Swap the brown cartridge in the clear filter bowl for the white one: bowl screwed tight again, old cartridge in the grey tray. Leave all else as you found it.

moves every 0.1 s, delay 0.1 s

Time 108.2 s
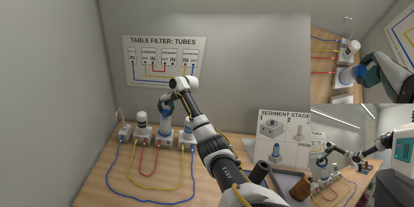C534 R515623413501600500430500572036t514521624i524572625m506572625r490543556l478542551e549603325 E464533

R498499498500554500500
R498499498500554500500
R498499498500555500500t506532489m500485495
R498499498500555500500
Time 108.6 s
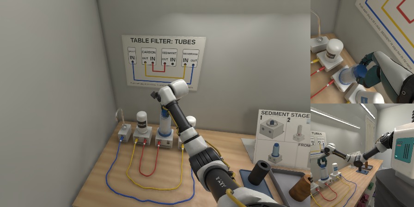C534 R515623413500600500487500599036t514521624i524572626m506572625r490543556l478542551e542610321 E464533

R498499498500555499500
R498499498500554499500
R498499498500554499500
R498499498500551500500
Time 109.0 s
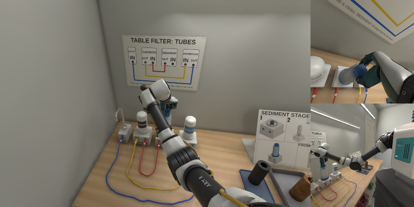C534 R515623413500600500557500582036t514521624i524572626m506572625r490543556l478542551e524609322 E464533

R498499498500548500500
R498499498500543500500
R498499499500536499500
R498499499500526500500
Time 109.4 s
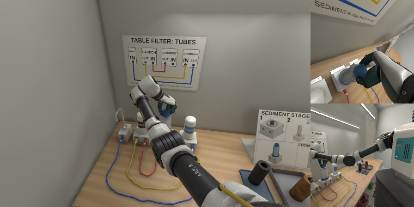C534 R515624413500600500594500533036t514521624i524572626m506572625r490543556l478542551e511596327 E464533

R499498498500514500500
hold
hold
Rt505525493i498486496m500488496
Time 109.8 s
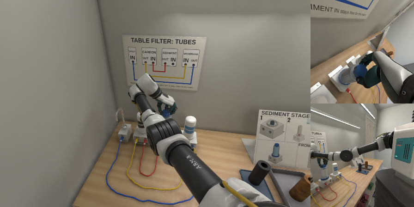C534 R516624413500600500599500516036t514522624i524572626m506573625r490543556l478542551e507586330 E464533

R498498498500499500500t502510498i499495499m500495499
R498498498500495500500t500499500i500501500m500501500
R499498499501489500500t500497500i500503500m500503500
R499498499501479501500t500495500i500504500m500504500
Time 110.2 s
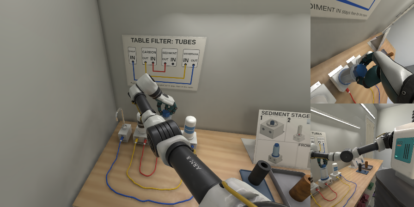C534 R515624413501600500598500520039t515520624i524574626m506574626r490543556l478542551e507587330 E464533

R499498499500469501500t500491500i500507500m500508500r500498503l500500502
R500498498500459500500t500493500m501508500r500498506l501498505
R501498498500452500500t500497500i500502500r500499505l500498503
R501498498500447500500m501499500r500500503l501498505
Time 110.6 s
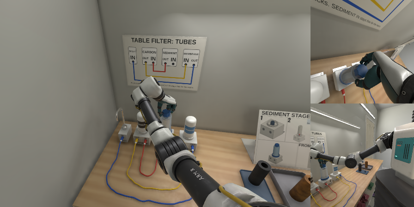C534 R515624413500600500579500561054t514512624i524581626m506583625r490541560l478541554e514601325 E464533

R501497498500445500500t501501500m500497500r500500502l501499504
R500498498500445501500
R500498498500445501500m500498500r500500502
R500498499500445501500r500500502l500500501
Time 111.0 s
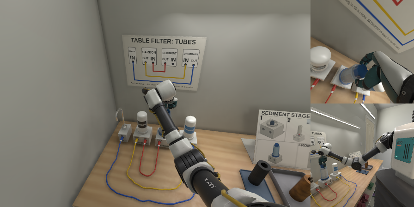C534 R515624413500600499516500599052t515513624i524580626m506581625r490541563l479539558e530611321 E464533

R500498499500445501500r500500502l500500501
R500498499500445501500r500500502
R500497499500446501500
R500497499500448502500
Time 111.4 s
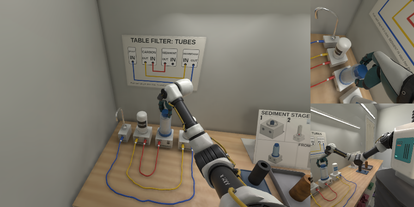C534 R515624413502600500437501577052t515513624i524580626m506580626r490541565l479539559e548605324 E464533

R500497499500450502500
R500497499500455501500
R499497499500462501500
R499497497500473500500
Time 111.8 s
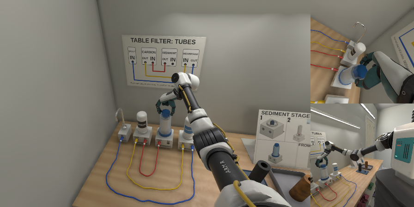C534 R515624413500600500405500531052t515513624i524580626m506580626r490541565l479539559e545595330 E464533

R500497497500486500500
hold
hold
R500498497
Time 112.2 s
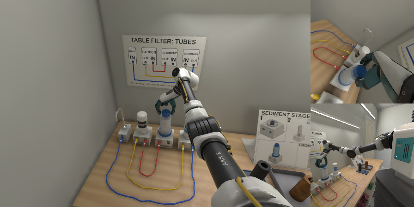C534 R515623413500600500401500514052t515513624i524580626m506580625r490541565l479539559e539586334 E464533

hold
hold
Rt500506500i500494500m500494500
Rt500512500i500488500m500488500
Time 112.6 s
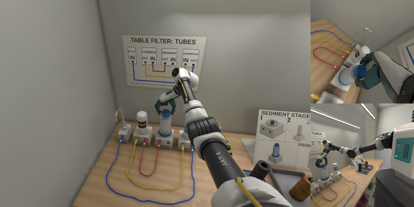C534 R515624413500600500401500514052t515513624i524580626m506580626r490541565l479539559e539587334 E464533

R500498497500501500500
R500498498500503500500t500509499i499497499m500497499l500500499
R500498498500513500500t502525493i498491497m499492496r500500498l500500498
R500498498500524500500t504540485i498483494m499484492r500500497l501500497
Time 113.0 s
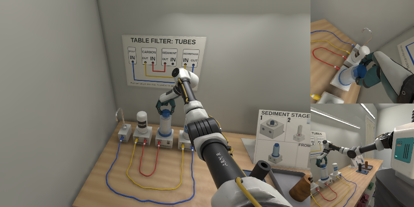C534 R515624413500600500401500517039t515518625i524573626m507572626r490541565l478539559e539587334 E464533

R500498498501536500500t505542483i498481494m499482492
R499498498500544500500t505543482i497477493m499478491r500500497l501501497
R499498498500550500500r500500497
R498498498500553500500l501501498
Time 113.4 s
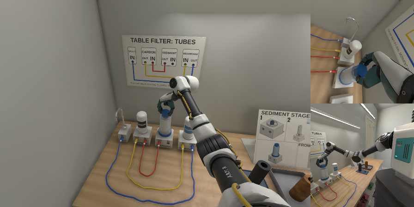C534 R515624413501600500422501563036t515522624i524573625m505572625r490541562l479540556e548600327 E464533

R498498499501555500500t504542483r500501497l500500498
R499498499500557500500t504540484m501479492l500500498
R499498499500558500500t503539485i499478494m501480493r500501497l500500498
R499498499500560500500t503537486i499479495m501481493r500501497l500501498
